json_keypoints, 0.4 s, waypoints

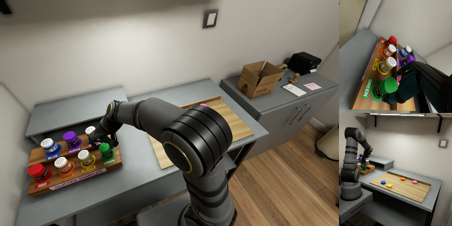R 427 242 956, 0 0 -100, 45 89 0, 34, tips 12 7 105, 13 71 105, 6 36 62. Base. Camera 15 129 1485, 65 -27 -71, -38 -93 0
{"arm": {"points": [427.1, 242.3, 1076.1, 415.4, 218.3, 956.1, 439.5, 266.4, 956.1], "thumb": [12.5, 7.3, 104.6], "index": [12.5, 71.5, 105.1], "middle": [5.7, 36.0, 61.7]}, "base": [0.0, 0.0, 0.000]}

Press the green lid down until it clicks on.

{"arm": {"points": [415.5, 215.8, 1084.6, 403.5, 191.4, 964.6, 427.9, 240.0, 964.6], "thumb": [12.7, 7.7, 104.6], "index": [12.1, 71.9, 105.0], "middle": [5.7, 36.1, 61.9]}}
